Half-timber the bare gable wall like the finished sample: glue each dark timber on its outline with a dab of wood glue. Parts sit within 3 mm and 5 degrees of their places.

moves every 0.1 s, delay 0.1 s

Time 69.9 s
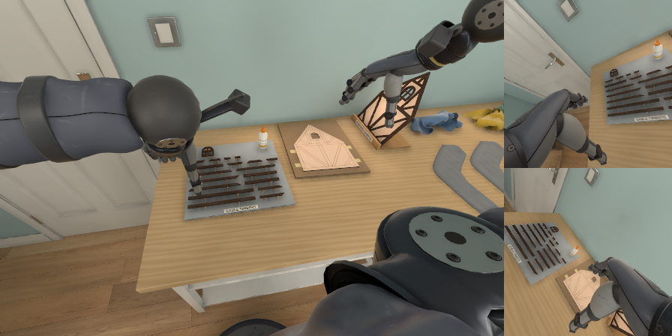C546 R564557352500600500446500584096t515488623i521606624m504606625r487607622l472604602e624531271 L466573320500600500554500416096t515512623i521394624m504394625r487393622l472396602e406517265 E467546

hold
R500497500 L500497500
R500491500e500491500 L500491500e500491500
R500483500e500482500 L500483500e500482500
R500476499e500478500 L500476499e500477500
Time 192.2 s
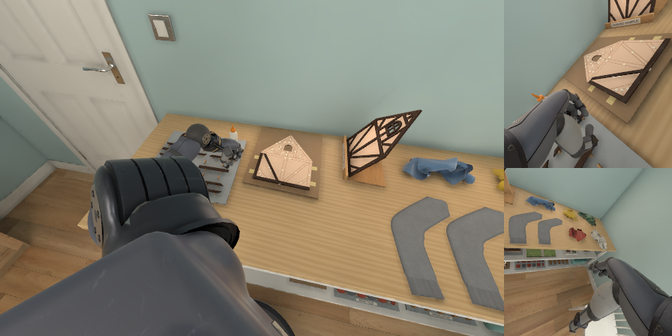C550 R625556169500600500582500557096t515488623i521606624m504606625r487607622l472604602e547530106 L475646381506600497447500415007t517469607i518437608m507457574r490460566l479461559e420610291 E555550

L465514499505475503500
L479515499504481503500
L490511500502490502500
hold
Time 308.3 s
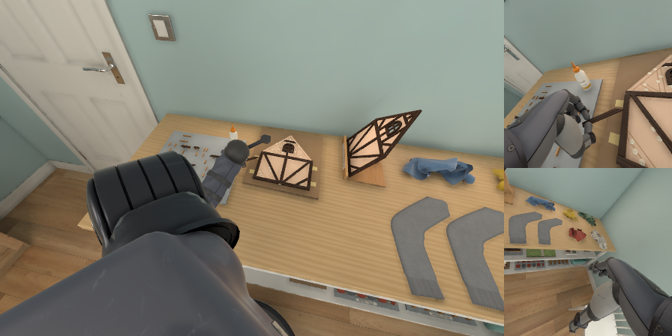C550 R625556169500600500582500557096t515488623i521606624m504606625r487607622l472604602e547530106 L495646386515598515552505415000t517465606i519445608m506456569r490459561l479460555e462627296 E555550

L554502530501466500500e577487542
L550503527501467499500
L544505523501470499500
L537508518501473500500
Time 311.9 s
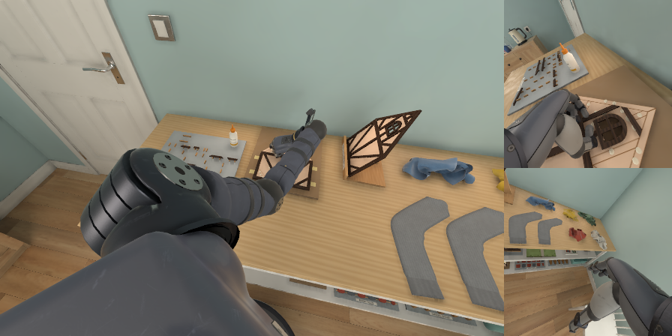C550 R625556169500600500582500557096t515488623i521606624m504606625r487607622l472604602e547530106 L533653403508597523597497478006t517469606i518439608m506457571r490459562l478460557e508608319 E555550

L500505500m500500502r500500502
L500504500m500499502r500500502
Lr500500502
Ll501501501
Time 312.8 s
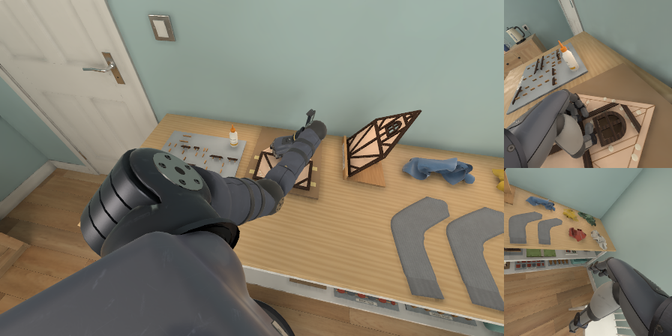C550 R625556169500600500582500557096t515488623i521606624m504606625r487607622l472604602e547530106 L532652402508597523598497478005t518467606i518438608m506456574r490459566l479461559e507609318 E555550

L468481487500501500500
L458485480496506499500i500500499
L453488475492513497500e458525481
L449492472490520497500e450524480
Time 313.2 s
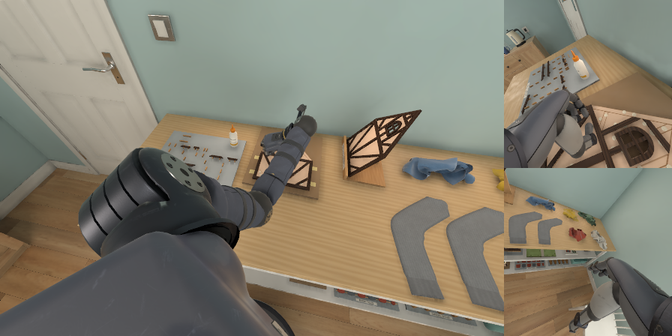C550 R625556169500600500582500557096t515488623i521606624m504606625r487607622l472604602e547530106 L517645395511598518596494472005t518467606i518438608m506456574r490459566l479461559e494619311 E555550

L448495471489525497500e447520479
L447498470490527497500e444516476
L446499470492528498500e441511473
L446500471496529500500e439506469
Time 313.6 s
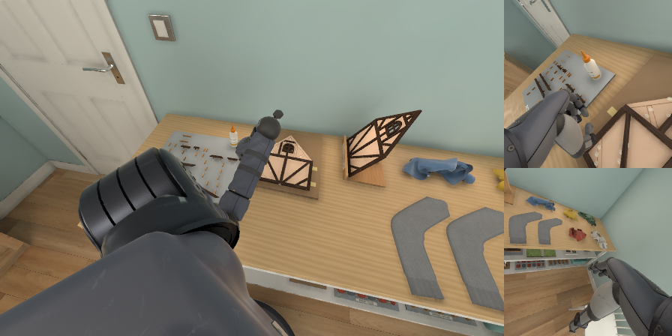C550 R625556169500600500582500557096t515488623i521606624m504606625r487607622l472604602e547530106 L494643382519598498579484441005t518467606i518438607m506456574r490459566l479461559e470626300 E555550

L446502472499530502500
L447504473501531505500
L449504475504532507500e433485455
L455506477506532508500e426471455
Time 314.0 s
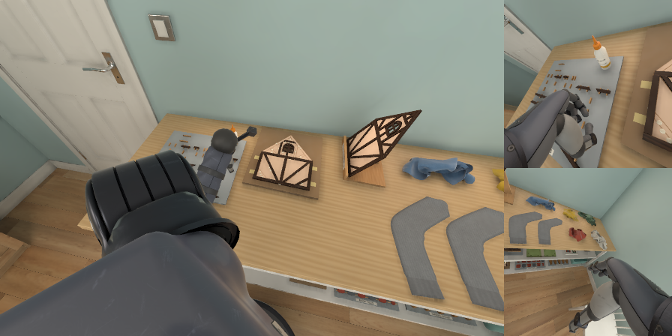C550 R625556169500600500582500557096t515488623i521606624m504606625r487607622l472604602e547530106 L471644369511599490545486412005t518467606i518438607m506456574r490459566l479461559e442624282 E555550

L463507478507531510500e432463457
L473510479507531511500
L482513481508529511500
L490514484507524510500
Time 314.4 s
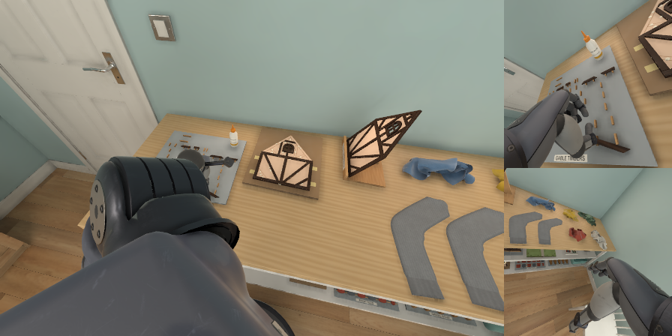C550 R625556169500600500582500557096t515488623i521606624m504606625r487607622l472604602e547530106 L455649360491600502495501400005t518467606i518438607m506456574r490459566l479461559e418609265 E555550

L494514487505517508500
L497510493503509504500
L499504498
hold
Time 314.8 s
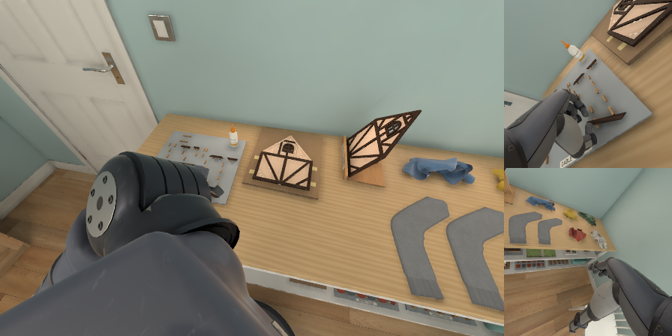C550 R625556169500600500582500557096t515488623i521606624m504606625r487607622l472604602e547530106 L453652357484598509479506402005t518467606i518438607m506456574r490459566l479461559e414604260 E555550

hold
L499493503500503500500
L499486505500507500500
L500489504500516500500
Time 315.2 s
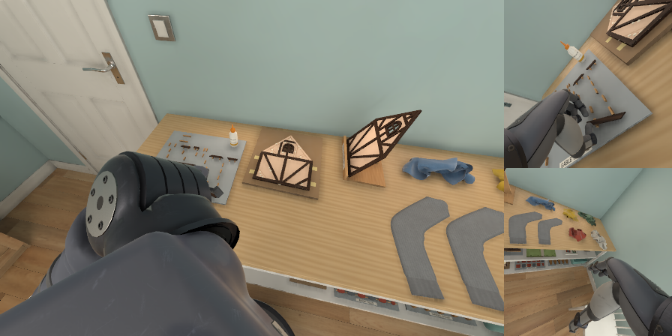C550 R625556169500600500582500557096t515488623i521606624m504606625r487607622l472604602e547530106 L453650358485598510474506404005t518467606i518438607m506456574r490459566l479461559e411601262 E555550

L501497501500523500500e476474509
L501507498500521500500e489487501
L502512496500514500500e500498496
L502510496500507500500e502501497
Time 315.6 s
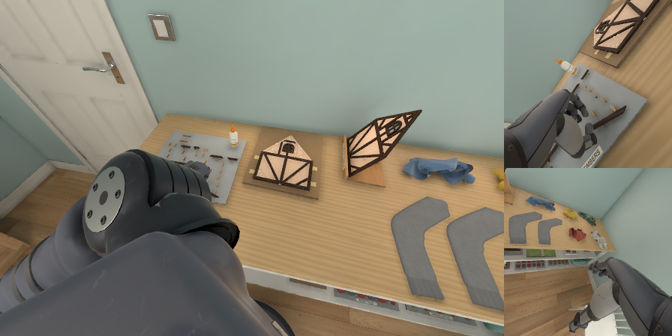C550 R625555169500600500582500557096t515488623i521606624m504606625r487607622l472604602e547530106 L454650358487598514449505414005t518467606i518438607m506456574r490459566l479461559e406594263 E555550

hold
hold
hold
L499502500502498504500
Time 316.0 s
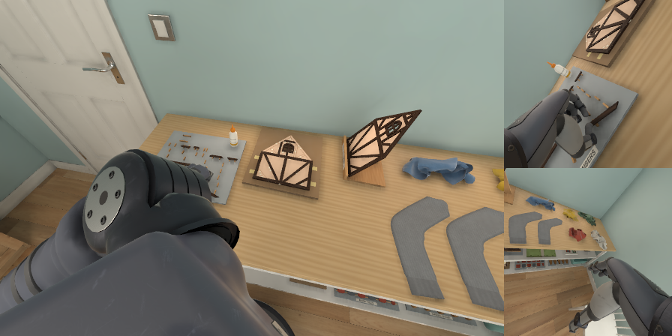C550 R625556169500600500582500557096t515488623i521606624m504606625r487607622l472604602e547530106 L454652357488598514446506416005t518467606i518438607m506456574r490459566l479461559e406594263 E555550

L500504500505497508500
L501506500
L500507499501499502500
hold
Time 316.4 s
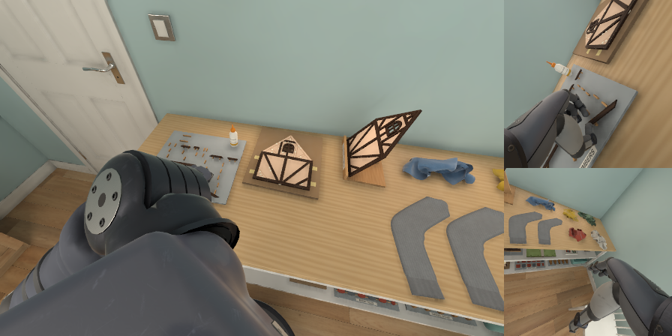C550 R625556169500600500582500557096t515488623i521606624m504606625r487607622l472604602e547530106 L453654357481596518448506415005t518467606i518438607m506456574r490459566l479461559e410599260 E555550

hold
hold
hold
Lt500496500i501504500
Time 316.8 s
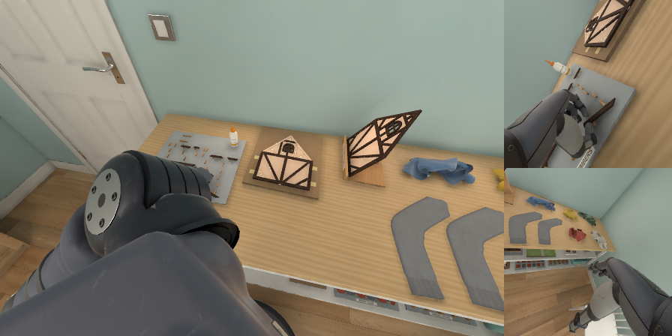C550 R625556169500600500582500557096t515488623i521606624m504606625r487607622l472604602e547530106 L453655357480596518448505415005t518467606i518438607m506456574r490459566l479461559e410599260 E555550

hold
Li501505500
Lt500498500i500505500
Li500505500
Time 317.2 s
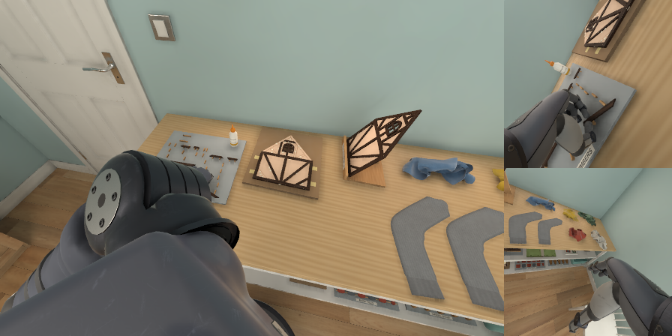C550 R625556169500600500582500557096t515488623i521606624m504606625r487607622l472604602e547530106 L453655357480596518448505415000t518464606i519443608m506456574r490459566l479461559e410599260 E555550

Lt500502500i500501500
Lt500500499i500501499m500500498r500500498l500500499
Lm500500497r500500497l500500498
Lt500498499i500503499m500500497l500500497
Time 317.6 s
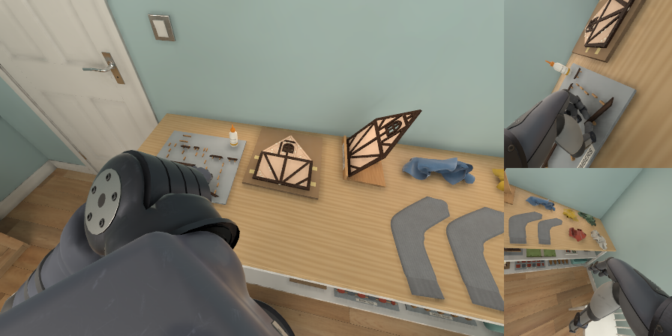C550 R625556169500600500582500557096t515488623i521606624m504606625r487607622l472604602e547530106 L453655357480596518448505415000t518465606i519444608m507456572r490459564l479461558e410599260 E555550

Lm500500497r500500497
Lm500500497l500499498
L500499501r500499498
L499493502
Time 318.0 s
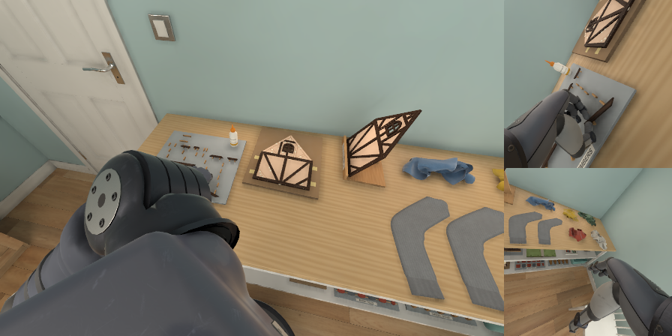C550 R625556169500600500582500557096t515488623i521606624m504606625r487607622l472604602e547530106 L453655357480596518448505415000t518465606i519445608m507456569r490459561l478460555e410599260 E555550

L497485504501499500500
L493474509502493499500
L490465515503485498500
L490461522504475497500
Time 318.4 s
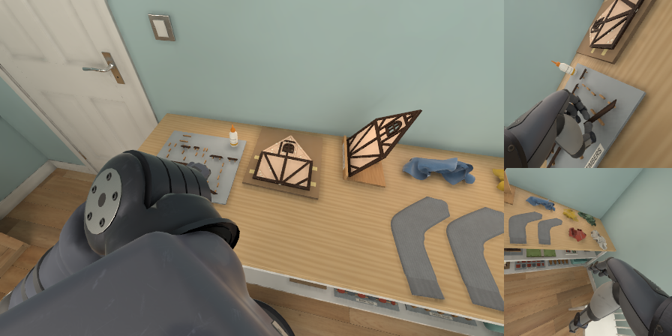C550 R625556169500600500582500557096t515488623i521606624m504606625r487607622l472604602e547530106 L451646360480596518455507411000t518465606i519445608m507456569r490459561l478460555e411600261 E555550

L492462526506467496500e531535522
L497467527507464496500e535536533
L501474523506465496500e538533537
L502485514504478498500
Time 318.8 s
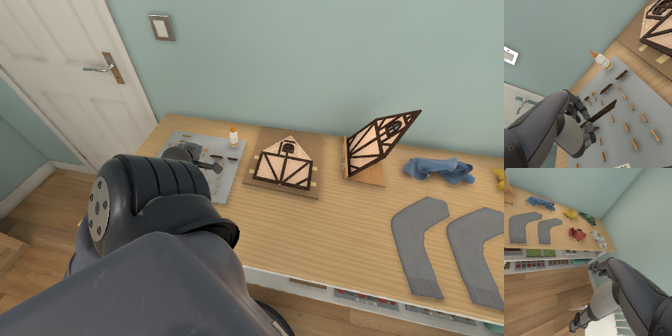C550 R625556169500600500582500557096t515488623i521606624m504606625r487607622l472604602e547530106 L449630371478596516507518402000t518465606i519445608m507456569r490459561l478460555e425615273 E555550

L502495505502492500500
hold
hold
B500500499
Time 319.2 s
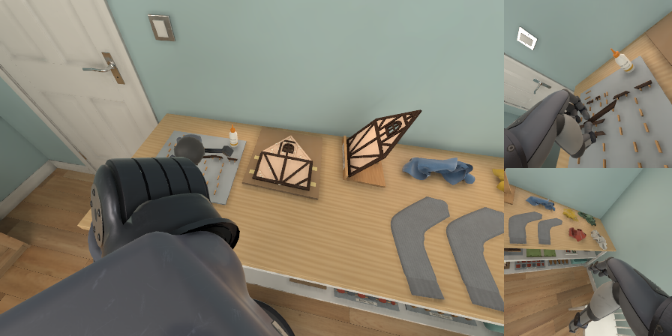C550 R625556169500600500582500557096t515488623i521606624m504606625r487607622l472604602e547530106 L449629373477596516515520403000t518465606i519445608m507456569r490459561l478460555e428617275 E555550

B500500491
L500500500 B500500475
R499500499 B500500457
R499500497 L501499499 B500500444
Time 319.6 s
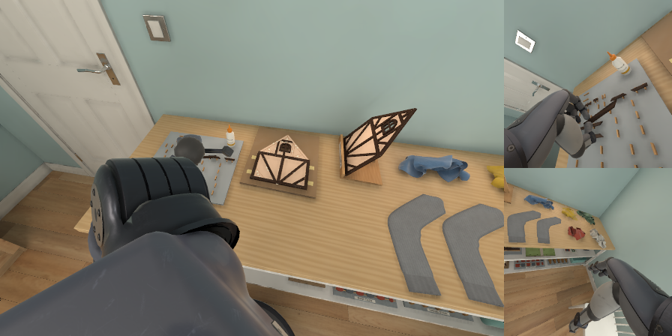C550 R625556169500600500582500557096t515488623i521606624m504606625r487607622l472604602e547530105 L449629372477596516514520403000t518465606i519445608m507456569r490459561l478460555e428617275 E555550

B500500436
L501500501 B500500434
B500500437
B500500444
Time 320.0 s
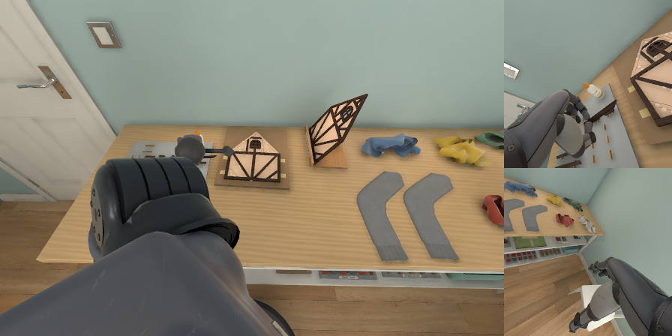C550 R625556168500600500582500557096t515488623i521606624m504606625r487607622l472604602e544530104 L450629373477596516514520403000t518465606i519445608m507456569r490459561l478460555e429617277 E555550

B500500456
B500500473
R500500501 L499500500 B500500490
R501500503 L498500500
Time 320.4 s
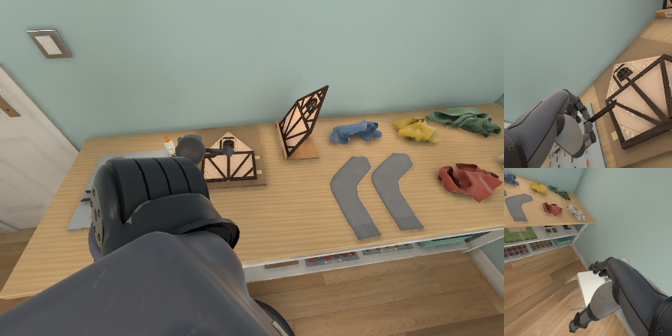C550 R625556168500600500582500557096t515488623i521606624m504606625r487607622l472604602e546530106 L450629373477596516514520403000t518465606i519445608m507456569r490459561l478460555e428617276 E555550

hold
R500500500
hold
hold
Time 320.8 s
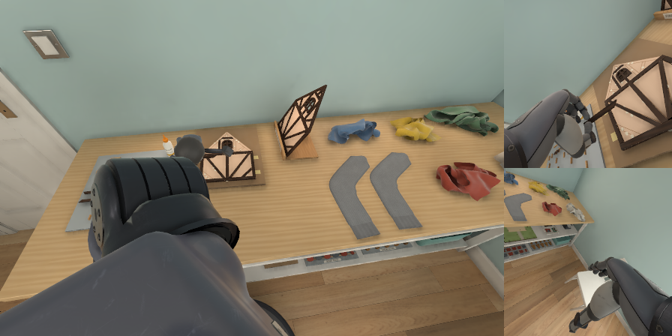C550 R625556169500600500582500557096t515488623i521606624m504606625r487607622l472604602e547530106 L449629372477596516514520403000t518465606i519445608m507456569r490459561l478460555e428617275 E555550

hold
L501499501500497500500
L507494507503485498500
L515490512506471496500
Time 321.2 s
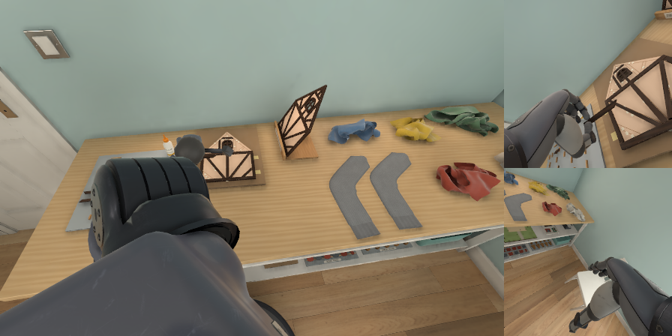C550 R625556169500600500582500557096t515488623i521606624m504606625r487607622l472604602e547530106 L449628373476596515519520404000t518465606i519445608m507456569r490459561l478460555e432619278 E555550

L523490512506464495500
L529493510506463496500
L533496508505468496500
L534499506504475497500e559505524
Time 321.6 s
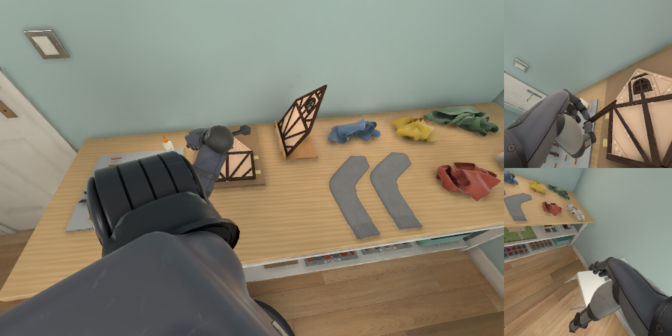C550 R625556169500600500582500557096t515488623i521606624m504606625r487607622l472604602e547530105 L462625378476596512568525431000t518465606i519445608m507456569r490459561l478460555e457626294 E555550

L522500504503486499500e540502511
hold
hold
hold
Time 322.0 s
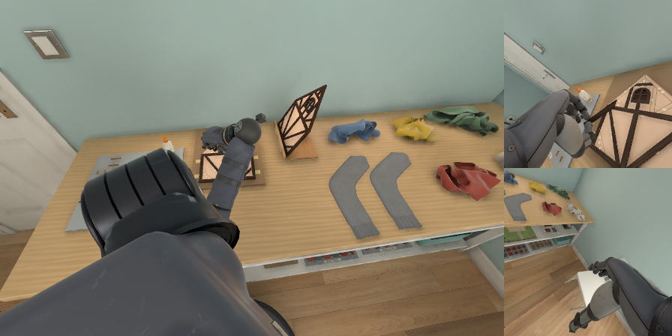C550 R625556169500600500582500557096t515488623i521606624m504606625r487607622l472604602e547530106 L467625379475596511576526441000t518465606i519445608m507456569r490459561l478460555e467627297 E555550

hold
L505501504
L510503510
L514508518
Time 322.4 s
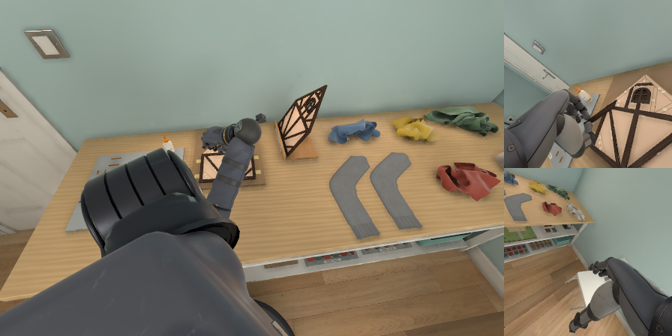C550 R625556169500600500582500557096t515488623i521606624m504606625r487607622l472604602e547530106 L469625380476596511576526441000t518465606i519445608m507456569r490459561l478460555e469627298 E555550

L516514526499499499500
L517520534498496499500
L517523538498491498500
L514523534496483497500e541482532
